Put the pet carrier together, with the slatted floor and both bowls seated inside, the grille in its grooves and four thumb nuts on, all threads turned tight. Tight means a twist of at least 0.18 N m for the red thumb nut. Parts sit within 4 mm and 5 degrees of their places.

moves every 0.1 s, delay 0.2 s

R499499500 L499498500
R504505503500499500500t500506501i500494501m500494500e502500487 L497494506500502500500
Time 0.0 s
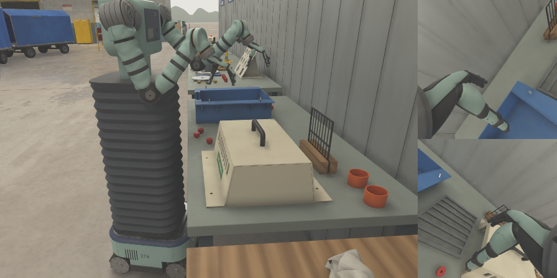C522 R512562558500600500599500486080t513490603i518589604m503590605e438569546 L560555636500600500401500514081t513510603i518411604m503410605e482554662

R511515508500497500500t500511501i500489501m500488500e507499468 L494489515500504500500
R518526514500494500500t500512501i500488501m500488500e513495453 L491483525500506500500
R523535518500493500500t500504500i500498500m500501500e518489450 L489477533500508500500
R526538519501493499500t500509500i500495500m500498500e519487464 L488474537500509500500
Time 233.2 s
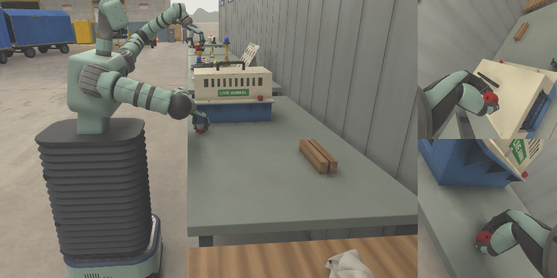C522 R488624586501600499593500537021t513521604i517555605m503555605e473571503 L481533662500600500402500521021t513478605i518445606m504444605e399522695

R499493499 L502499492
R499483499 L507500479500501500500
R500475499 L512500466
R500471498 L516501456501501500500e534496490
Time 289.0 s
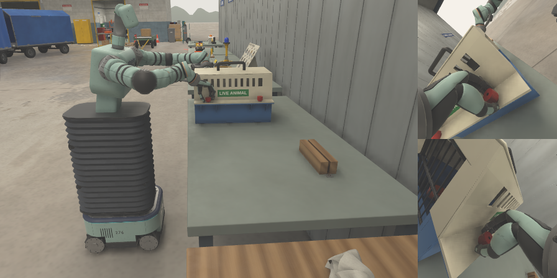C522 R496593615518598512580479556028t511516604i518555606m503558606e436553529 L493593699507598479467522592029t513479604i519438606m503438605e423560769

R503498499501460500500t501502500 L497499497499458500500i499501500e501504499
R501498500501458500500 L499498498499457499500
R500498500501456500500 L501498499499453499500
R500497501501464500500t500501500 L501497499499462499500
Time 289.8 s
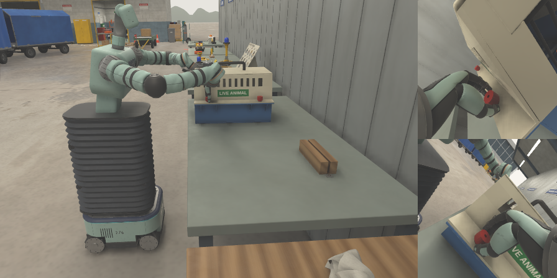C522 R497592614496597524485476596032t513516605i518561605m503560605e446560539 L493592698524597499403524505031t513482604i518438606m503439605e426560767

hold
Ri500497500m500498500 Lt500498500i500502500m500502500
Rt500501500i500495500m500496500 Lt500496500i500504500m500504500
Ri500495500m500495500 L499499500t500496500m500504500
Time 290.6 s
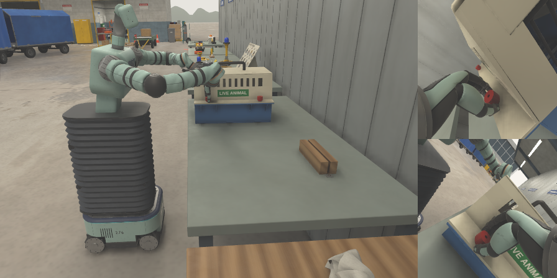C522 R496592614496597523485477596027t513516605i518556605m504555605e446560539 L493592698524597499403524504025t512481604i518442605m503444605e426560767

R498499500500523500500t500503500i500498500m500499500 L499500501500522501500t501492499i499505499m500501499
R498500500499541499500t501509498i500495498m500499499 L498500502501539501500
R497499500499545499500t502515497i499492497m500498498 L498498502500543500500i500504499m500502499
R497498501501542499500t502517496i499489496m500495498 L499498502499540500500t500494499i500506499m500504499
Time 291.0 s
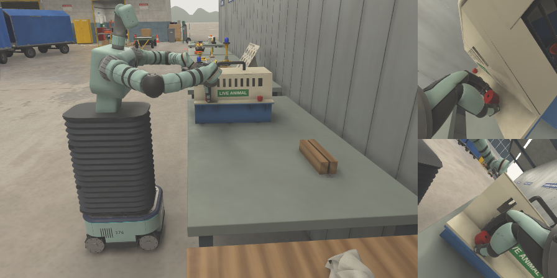C522 R496592614500597523501477597023t512516605i518552606m504552606e442559536 L493593698523597496405523520024t513480604i517442605m504445605e423559769

R497498501501540499500 L501498502499538500500t500493498i500509498m501506498e501507499
R496498502501538499500e500500501 L501498502499537500500t500492498i500510498
R496498503501540499500t504514497m501494497e508515506 L500498501499538500500t499489497i500511497e517524485
R497498503500545499500e520519516 L500498501500542500500m500505498
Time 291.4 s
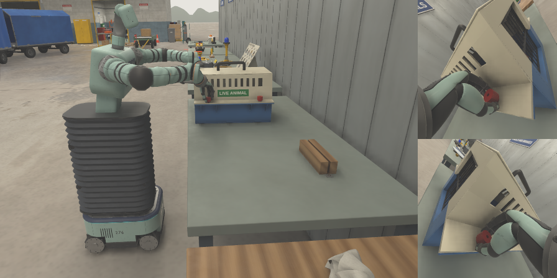C522 R496593614514598517560478577021t511519604i518553606m503553605e434550528 L493593698515597484434522572022t514478604i517442605m503445605e418556772

R499498503500548499500 L499498501500546500500t499488497i499511497m500506498
R499496503501534498500 L499498500499533499500
R499496502500514498500 L499498500499513500500
Rt505515497m500494498 L498498500500502500500
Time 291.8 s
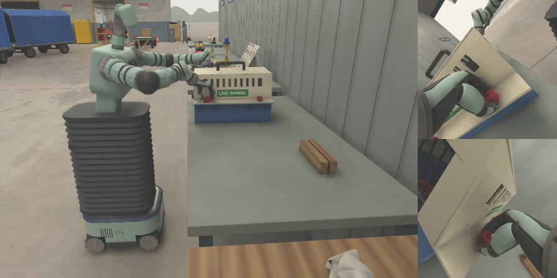C522 R496593614521598505595478524021t511519604i518553606m504553605e442556535 L493593698502597477490523597021t513477604i518442605m503445605e428564764

Lt499491498i500508498m500504499
Rt505513497i499491497m500495498 L498498501t499493498i500507499m500503499
R498497502500499499500t502506499i500496499m500498499 Lt500497499i500503499m500501499
Rt500499500i500501500m500501500 L498498501500499500500t501500500i499500500m501500500
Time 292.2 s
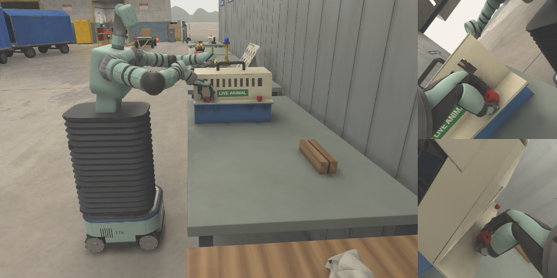C522 R496592614523597502596477512021t511518604i518552606m503553605e444557537 L493592698500597476501524597021t513478604i517443605m503446605e431564761

R498497501500495500500t500499500i500501500 L498498501500494500500t500501500i500499500m500499500
R499497501500489500500t500498500i500502500m501502500 L498498501500489500500t500501500i500498500m500498500
R499498500500475500500t500498500i500502500m501502500 L497498501500476500500t500502500i500498500m500498500
R498500499499460501500t500496500i500505500m500505500 L497499500500462500500t500503500i500497500m500498500
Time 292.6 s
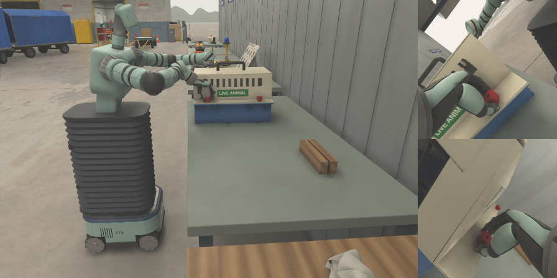C522 R496592614523597503596477516024t510517604i518554606m503554606e443557537 L493592698500597477497523597024t513480604i517441605m503444605e430564762

R498499497500455501500t501496500i500507500m500506500 L497498499500458499500t500502500m500498499
R500498496501457500500t502497500 L498498499500460499500
R503498497501459500500t502498500e500503500 L498499498499461500500i500501500
R504498498501458500500t501500500 L498499497499460500500m500498500
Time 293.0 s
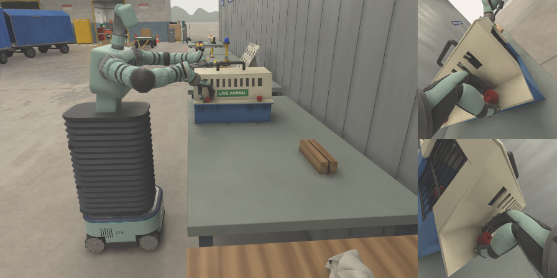C522 R495593615518598511580479555029t511515604i518557606m504558606e435552529 L493593699509598480458522588029t512482604i517438605m503442606e420560771

R502498499501456500500t500503500 L499498498500458499500
R500498500501453500500t500504500 L499498498500455499500
R499497501502457500500 L500497499499459499500
R499497501501475500500 L500497500500476499500
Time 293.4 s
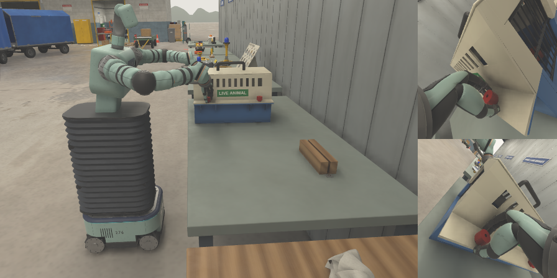C522 R496592614505598521524478595035t513514604i518562606m504561606e438557532 L492593698520598491411522541030t512482604i517439605m503440605e419556772

L499498500
hold
R498498500
R499499500500500500500m499501499
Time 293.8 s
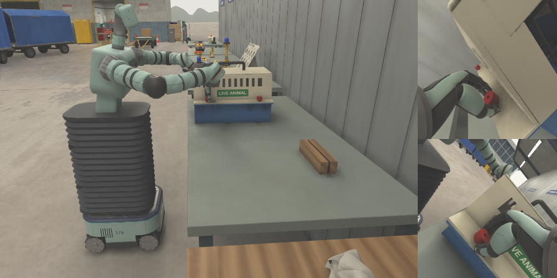C522 R497592614496597523484476596032t513516604i518562606m504561606e445561540 L493592698523597499403523504030t512482604i517439605m503439605e426559766

Ri500497499m499498499 Li500502500
Rt500505500i500493499m500495500 Lt500496501i500506500m500504501
R498498499 L499498501
R497498499t500502500m500496500 L499498501t500495500i501506500m500505500
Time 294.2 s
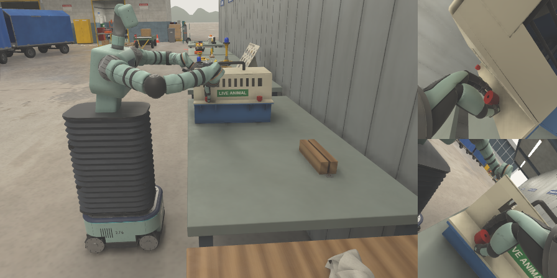C522 R496592614496597523484476596031t513517604i518561606m503561605e445561540 L493592698523597499403523505030t512482604i517440605m503439605e426559766

R498499500500501500500t500499500i500501500m500495500 Lt500500499i500501500m500506500
R498499500500502500500m500495500 L499498501500501499500m500506499
R498499500500503500500m500495500 L499498500500503499500m500506499
R498499500499519500500t501504500i500498500m500499500 L499499501500516500500t500492499i500506499m500500499
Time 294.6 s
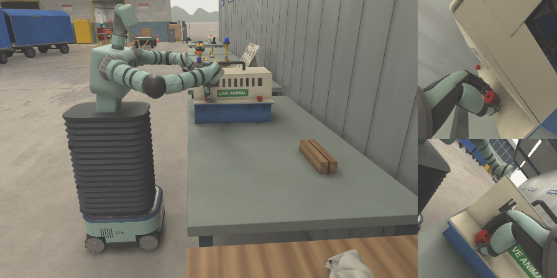C522 R496592614496597523485476596025t512518605i518557605m503555605e445561539 L493592698523597499403523505024t512481605i518443606m503445605e426559766

R498499500499541500500t501508499i499495500m500499499 L498500502500534501500t501486498i500510498m501501499
R496498500500549499500t501509498i499495499m500498498 L497499502500541500500t501482496i500511497m501502499
R496498501501545499500t502509498i499495498m500497498 L499498502499538499500i500513496m500505498
R496498502501541499500t503510498i500493498m500495498 L500498502499534499500t501486496
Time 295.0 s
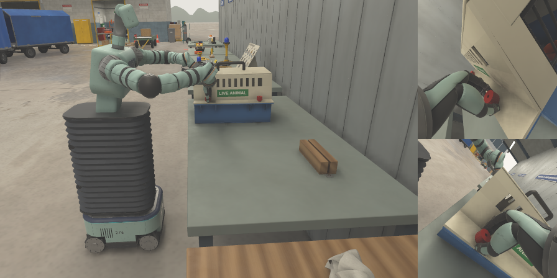C522 R496593614503598522516478596023t512519605i518556605m503553606e439558533 L493593698521598494407522530022t513479604i518444606m503446605e421557771

R496498503501540499500t503511498i500492498e500505501 L501498502500534499500
R497498504501541499500t504512497i500491498e509529508 L501498502500534499500m501506498
R499497503501538499500t504513497m501495498e515529513 L500498501499530500500
R499496502501522498500 L500498501499518500500
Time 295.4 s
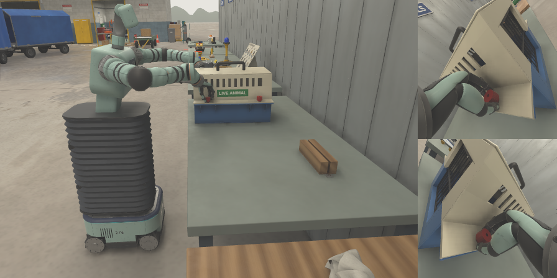C522 R496593614516598515571478567021t511521604i518556605m503554605e434552528 L493593698515597483437523574021t514478604i519444606m503446605e418554772

hold
hold
Lt498488497i498511497m500503499
R499497502 Lt498490498i498510497
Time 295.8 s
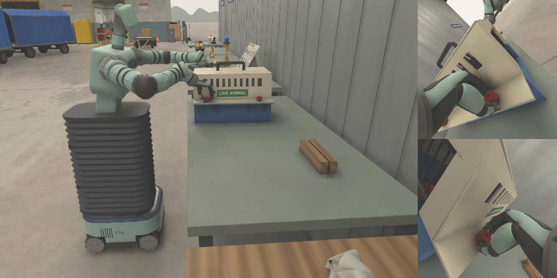C522 R496593614522597509589476538021t511520604i518555605m504553605e437559531 L493592698510597479461523589021t514479604i519444606m504446605e421558770

L498498501
L498497501
Rt505514496
hold
hold
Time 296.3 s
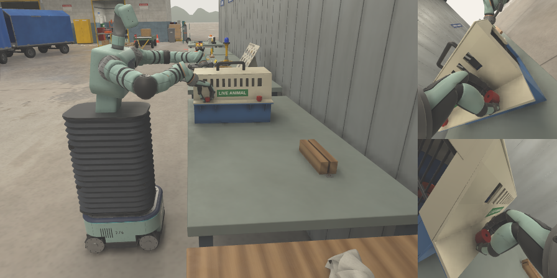C522 R496593614522597509589476538021t511520604i518555605m504553605e437559531 L493592698510597479460523589022t513479605i518444606m503446605e421558770

R499498501
hold
hold
R499498501500500500500
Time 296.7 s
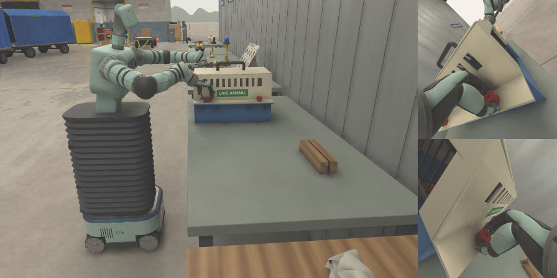C522 R496593614522597509589476538021t512520604i518555605m504553605e437559531 L493592698510597479460523589022t513479605i518444606m503446605e421558770

Rt504511498i499494498m500497499 Lt500492498i500507498m500502499
R499497502t501503500i500498500m500499500 Lt500497500i500503500m500501500
R499497502500499500500t500499500i500501500m500501500 L498497501499499500500t500501500i500499500m500499500
R499497502500494499500t500499500i500501500m500501500 L498497501499494500500t500501500i500499500m500499500
R499497501500487499500t500499500i500502500m500502500 L498498501500487499500t500502500i500499500m500498500
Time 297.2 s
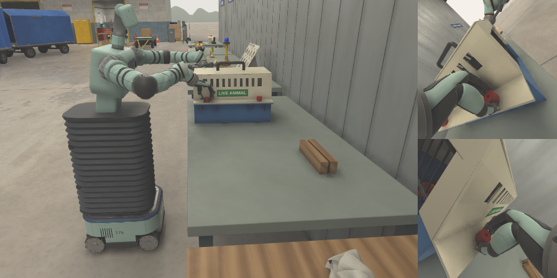C522 R496593614522597509589476538022t512520604i518556605m503553605e437559531 L493592698510597479460523589022t513479605i518443606m503446606e421558770

R498499500500475501500t500499500i500503500m500503500 L497498500500478500500t500503500i500498500m500498500
R499500498500463501500t501498500i500504500m500504500 L497499499500470500500t500504499i499495499m500494499
R501498497500458500500e498496498 L497499498500467500500t500502500i499496499
R502498497500457500500t500497500e507516507 L498498498499466500500t500500499i500499499
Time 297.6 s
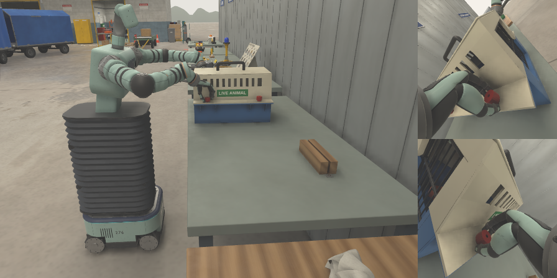C522 R495593614519597513579477557026t511517604i518558605m503556605e435557529 L493592699514597481443524579027t513482605i518441606m503443606e418554772

R502499498501456500500t500499500i500501500m500503500 L500498498499464500500t500499500m501499500
R501498500501451500500t500501500i500501500m500503500 L500498498500460500500
R500497501501453500500t501502500 L500498499500461499500i500501500m500501500
R499497501501471499500 L500497500499476499500
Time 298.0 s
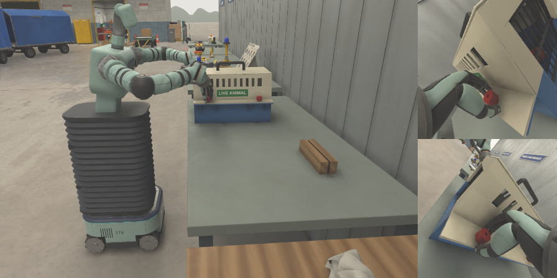C522 R496593613506597522528478593032t512515604i518561605m503559605e436561531 L492592698521597490411523540032t513483604i518438605m503438605e419553772

R498498501500490499500
R497497501
L498498500501500500500
L499499500
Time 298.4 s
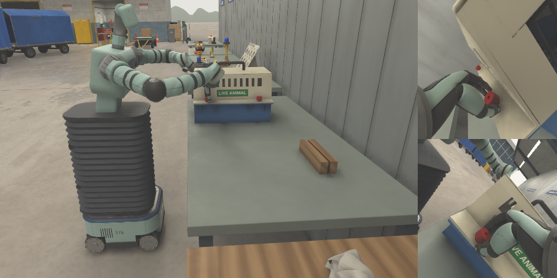C522 R496593613497597524485476596032t512517604i518561605m503561605e445564540 L493592698524597498403524505031t513483604i518439605m503439605e425556767

hold
hold
hold
R498498500
